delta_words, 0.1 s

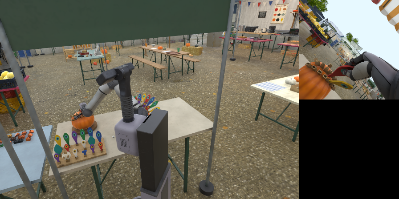R -579 659 1237, -35 73 59, -37 -68 63, 0, tips 12 32 104, 21 43 106, 5 45 105, -8 36 47. Base. Camera 936, -2 43 90, 100 5 0

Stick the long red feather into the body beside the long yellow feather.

R left 4 down 11 away 9 tipaway 0 open 1t507532481i494482490m499487492r500501500 B500500500
